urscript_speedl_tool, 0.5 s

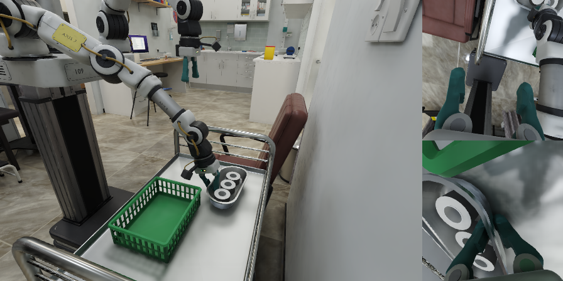R 19 438 550, 29 95 -14, -86 32 39, 2. L -67 111 728, 0 100 0, -33 0 -94, 72. Camera 1129, 1 44 90, 100 -3 0

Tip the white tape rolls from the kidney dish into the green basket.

speedl(in_tool([-0.008, -0.022, -0.046, 0.00, 0.00, 0.00]), a=5) # right
rq_move(255) # right
speedl(in_tool([0.000, 0.000, 0.000, 0.00, 0.00, 0.00]), a=5) # left
rq_move(0) # left
